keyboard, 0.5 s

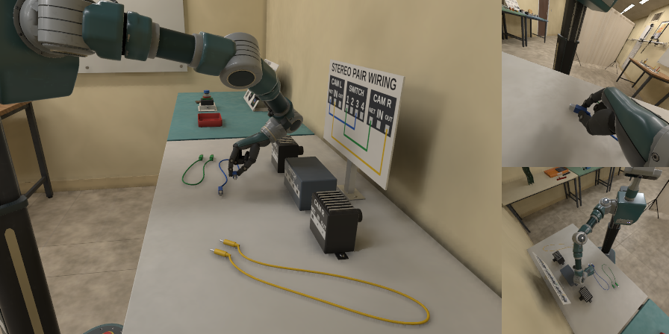R -29 407 957, -22 92 -33, -97 -23 -1, 0, tips 25 54 118, 23 75 128, 5 40 64, -10 38 58, -21 38 54. Base. Camera 463, 0 37 93, 100 0 0

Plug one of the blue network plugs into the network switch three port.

> r1
